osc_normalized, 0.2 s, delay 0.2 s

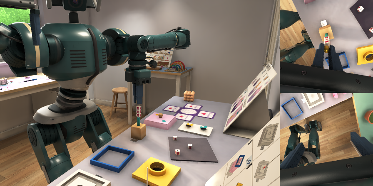R 254 -330 1195, 0 0 -100, 0 -100 0, 110. L 317 57 974, 1 0 -100, 93 -37 1, 12. Base. Camera 780 -523 1199, -59 76 -26, 79 62 0

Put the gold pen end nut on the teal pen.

[0.000, 0.000, 0.000, 0.000, 0.000, 0.000, -1.00, 0.001, 0.001, -0.020, 0.000, 0.000, 0.000, 1.00, 0.000, 0.000, 0.000]
